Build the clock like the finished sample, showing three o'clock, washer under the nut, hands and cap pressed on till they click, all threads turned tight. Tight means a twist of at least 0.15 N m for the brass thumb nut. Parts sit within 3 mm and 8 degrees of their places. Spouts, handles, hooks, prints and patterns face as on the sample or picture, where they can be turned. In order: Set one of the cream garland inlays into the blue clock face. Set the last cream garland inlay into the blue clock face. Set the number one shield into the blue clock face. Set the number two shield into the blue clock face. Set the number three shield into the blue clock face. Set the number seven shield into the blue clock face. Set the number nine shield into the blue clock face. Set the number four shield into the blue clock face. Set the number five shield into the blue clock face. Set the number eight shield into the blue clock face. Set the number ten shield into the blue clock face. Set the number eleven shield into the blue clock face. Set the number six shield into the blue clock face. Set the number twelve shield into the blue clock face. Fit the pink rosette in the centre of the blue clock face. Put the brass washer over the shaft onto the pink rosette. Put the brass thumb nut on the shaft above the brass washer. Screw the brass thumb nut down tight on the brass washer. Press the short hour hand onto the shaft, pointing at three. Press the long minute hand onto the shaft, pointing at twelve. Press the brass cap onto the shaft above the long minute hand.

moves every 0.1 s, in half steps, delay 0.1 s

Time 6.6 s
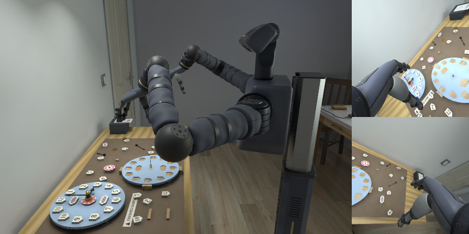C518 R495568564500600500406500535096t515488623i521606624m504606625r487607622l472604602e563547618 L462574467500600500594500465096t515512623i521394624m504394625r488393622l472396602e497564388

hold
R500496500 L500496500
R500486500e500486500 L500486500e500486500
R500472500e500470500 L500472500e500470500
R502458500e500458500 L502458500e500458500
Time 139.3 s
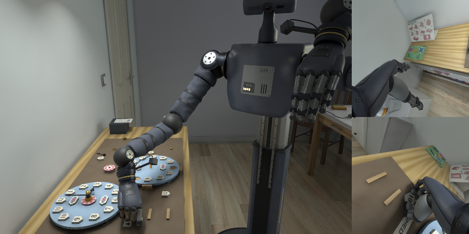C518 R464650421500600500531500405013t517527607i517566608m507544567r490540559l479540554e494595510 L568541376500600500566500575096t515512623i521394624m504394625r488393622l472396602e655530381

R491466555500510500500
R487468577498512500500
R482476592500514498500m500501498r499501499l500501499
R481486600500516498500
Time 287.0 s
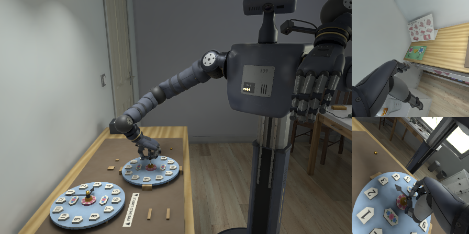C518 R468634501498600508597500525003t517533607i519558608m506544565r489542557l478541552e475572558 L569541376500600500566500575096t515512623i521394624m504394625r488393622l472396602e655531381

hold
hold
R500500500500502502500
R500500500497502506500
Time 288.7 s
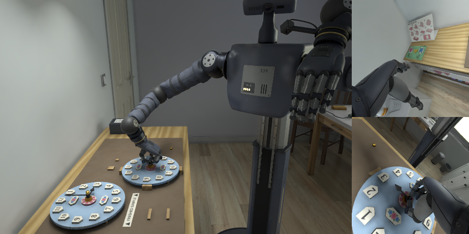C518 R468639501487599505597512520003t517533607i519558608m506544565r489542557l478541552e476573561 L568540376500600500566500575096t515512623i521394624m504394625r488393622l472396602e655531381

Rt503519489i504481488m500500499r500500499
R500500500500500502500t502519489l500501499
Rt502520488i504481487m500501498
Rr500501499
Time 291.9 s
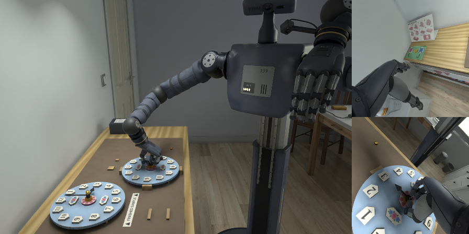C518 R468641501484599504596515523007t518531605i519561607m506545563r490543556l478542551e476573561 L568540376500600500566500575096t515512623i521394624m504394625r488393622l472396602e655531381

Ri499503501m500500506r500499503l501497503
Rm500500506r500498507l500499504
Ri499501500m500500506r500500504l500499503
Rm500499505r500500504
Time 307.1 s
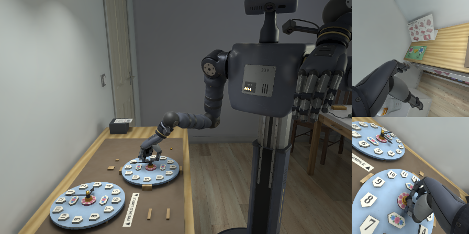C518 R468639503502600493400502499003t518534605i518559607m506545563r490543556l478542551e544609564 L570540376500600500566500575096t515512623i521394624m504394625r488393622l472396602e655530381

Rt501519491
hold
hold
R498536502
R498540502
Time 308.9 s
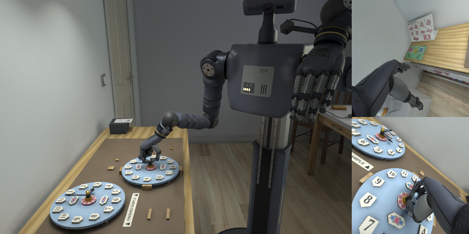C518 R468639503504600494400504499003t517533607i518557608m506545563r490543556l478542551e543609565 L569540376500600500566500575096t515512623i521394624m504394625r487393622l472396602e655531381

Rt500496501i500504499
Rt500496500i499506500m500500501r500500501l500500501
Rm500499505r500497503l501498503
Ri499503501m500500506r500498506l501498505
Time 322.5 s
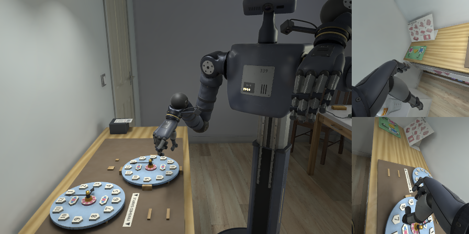C518 R489614475500600500439500421030t516516607i516578608m507543574r490540566l478540559e529611555 L568540376500600500566500575096t515512623i521394624m504394625r488393622l472396602e655531381

hold
hold
hold
hold
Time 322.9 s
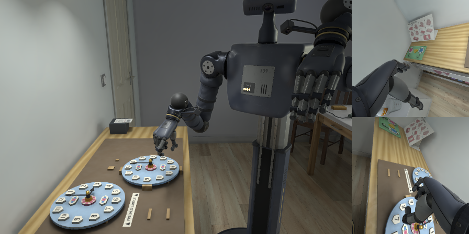C518 R489614475500600500439500421030t516516607i516578608m507543574r490540566l478540559e529611555 L568540376500600500566500575096t515512623i521394624m504394625r487393622l472396602e655531381

hold
hold
hold
hold
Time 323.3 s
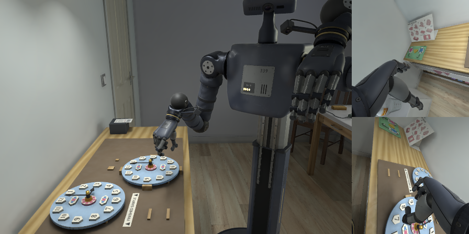C518 R489614475500600500439500421030t516516607i516578608m507543574r490540566l478540559e529611555 L568540376500600500566500575096t515512623i521394624m504394625r488393622l472396602e655531381

done
